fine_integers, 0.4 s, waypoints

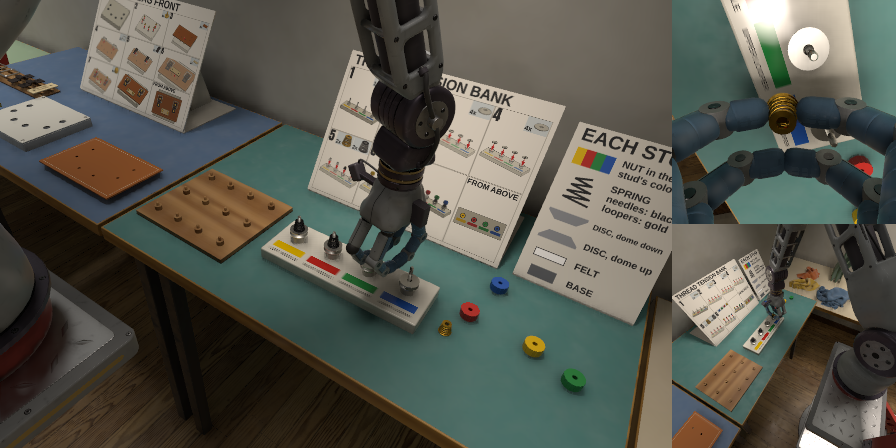R 612 -231 94, -1 0 -100, 97 -26 -1, 15, tips 18 -16 131, 18 15 131, -18 6 130, -18 -6 130. Base. Camera 120 -429 575, 68 40 -62, 55 -84 6
61219,-23067,9430,-24895,-19060,24,1462,1842,-1555,13058,1842,1507,13052,-1842,598,12982,-1842,-612,13004,0,0,0

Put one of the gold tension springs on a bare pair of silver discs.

64318,-21086,9459,-22338,-21999,25,0,1842,-1193,12858,1842,918,12798,-1842,125,12721,-1842,-232,12784,2,-2,0
